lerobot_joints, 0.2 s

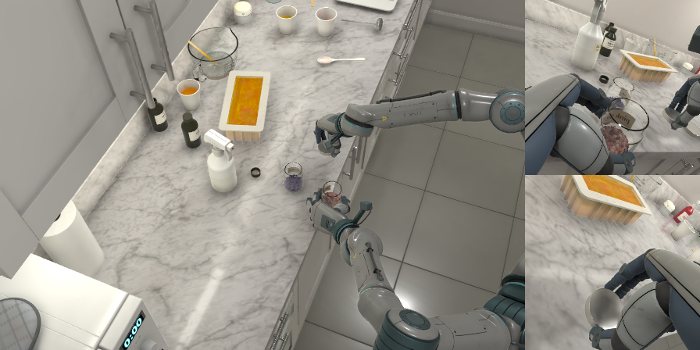R joints 118 -2 45 56 87 66 -129, 705 7 57, -1 -1 -100, 97 -24 -1, 46, tips 16 15 122, 24 76 123, 6 75 123, -8 28 64, -17 31 56. L joints 151 52 13 127 -11 28 8, 575 146 78, 40 -76 -50, -88 -47 0, 47, tips 15 -15 122, 24 -77 123, 6 -78 124, -8 -29 64, -17 -31 56. Torso joints 759. Camera 91 795 1274, 45 -39 -80, -71 -70 -5
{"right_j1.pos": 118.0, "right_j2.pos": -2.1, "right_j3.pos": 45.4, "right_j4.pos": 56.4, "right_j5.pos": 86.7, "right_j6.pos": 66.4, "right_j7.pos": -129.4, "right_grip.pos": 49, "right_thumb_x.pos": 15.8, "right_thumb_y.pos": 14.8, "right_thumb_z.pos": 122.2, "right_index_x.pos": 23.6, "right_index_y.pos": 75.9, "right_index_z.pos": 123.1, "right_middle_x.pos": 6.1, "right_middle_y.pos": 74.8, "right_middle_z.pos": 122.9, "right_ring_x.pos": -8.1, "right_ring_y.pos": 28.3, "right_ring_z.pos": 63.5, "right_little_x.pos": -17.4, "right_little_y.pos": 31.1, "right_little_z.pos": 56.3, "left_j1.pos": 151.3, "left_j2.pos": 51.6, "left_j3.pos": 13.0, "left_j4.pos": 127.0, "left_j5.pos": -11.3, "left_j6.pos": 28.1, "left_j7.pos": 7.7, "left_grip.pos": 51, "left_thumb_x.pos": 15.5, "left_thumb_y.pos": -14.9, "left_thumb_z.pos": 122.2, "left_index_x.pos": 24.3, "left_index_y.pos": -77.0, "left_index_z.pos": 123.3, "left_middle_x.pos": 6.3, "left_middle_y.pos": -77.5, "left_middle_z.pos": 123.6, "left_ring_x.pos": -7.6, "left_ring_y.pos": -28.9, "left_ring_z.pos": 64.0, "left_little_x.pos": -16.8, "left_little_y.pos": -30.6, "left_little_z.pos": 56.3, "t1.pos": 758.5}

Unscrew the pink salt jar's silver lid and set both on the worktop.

{"right_j1.pos": 114.2, "right_j2.pos": -3.8, "right_j3.pos": 44.4, "right_j4.pos": 53.2, "right_j5.pos": 85.4, "right_j6.pos": 64.6, "right_j7.pos": -127.3, "right_grip.pos": 32, "right_thumb_x.pos": 17.0, "right_thumb_y.pos": 38.3, "right_thumb_z.pos": 116.3, "right_index_x.pos": 22.2, "right_index_y.pos": 60.9, "right_index_z.pos": 121.0, "right_middle_x.pos": 6.0, "right_middle_y.pos": 62.9, "right_middle_z.pos": 119.7, "right_ring_x.pos": -8.5, "right_ring_y.pos": 28.4, "right_ring_z.pos": 62.3, "right_little_x.pos": -16.9, "right_little_y.pos": 31.2, "right_little_z.pos": 56.6, "left_j1.pos": 153.2, "left_j2.pos": 51.8, "left_j3.pos": 9.4, "left_j4.pos": 124.7, "left_j5.pos": -9.6, "left_j6.pos": 29.5, "left_j7.pos": 7.6, "left_grip.pos": 35, "left_thumb_x.pos": 17.5, "left_thumb_y.pos": -38.6, "left_thumb_z.pos": 115.8, "left_index_x.pos": 22.8, "left_index_y.pos": -63.1, "left_index_z.pos": 121.4, "left_middle_x.pos": 5.9, "left_middle_y.pos": -63.5, "left_middle_z.pos": 120.4, "left_ring_x.pos": -8.2, "left_ring_y.pos": -29.4, "left_ring_z.pos": 63.0, "left_little_x.pos": -16.0, "left_little_y.pos": -30.7, "left_little_z.pos": 56.9, "t1.pos": 758.7}
